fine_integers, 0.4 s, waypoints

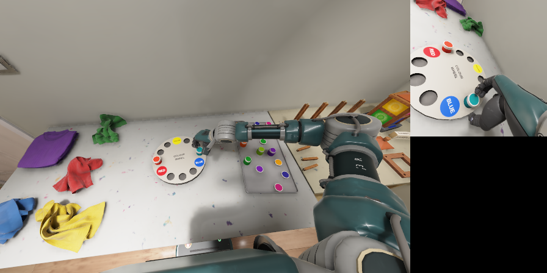R 495 -35 75, -1 2 -100, 71 70 1, 44, tips 15 18 124, 24 77 125, 6 76 125, -10 41 61, -22 39 56. Base. Camera 128 -11 653, 61 -6 -79, -11 -99 0
49547,-3453,7464,-12094,-28800,-299,4405,1493,1752,12412,2398,7685,12548,641,7629,12524,-995,4119,6070,-2183,3948,5559,0,0,0

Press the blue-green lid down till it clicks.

48525,-4447,5629,-12057,-28763,-304,4441,1503,1721,12413,2394,7695,12545,637,7640,12520,-989,4014,6569,-2158,3913,5985,-9,1,8
